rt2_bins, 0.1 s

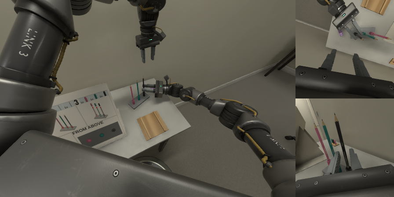R 554 153 92, -15 99 1, 99 15 1, 26. L 623 144 255, -1 -1 -100, -71 70 0, 46. Base. Head 14 52. Camera 123 19 550, 60 15 -78, 25 -97 0

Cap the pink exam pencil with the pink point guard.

0 129 125 129 128 128 128 196 128 128 128 128 128 128 147 128 128 128 128 128
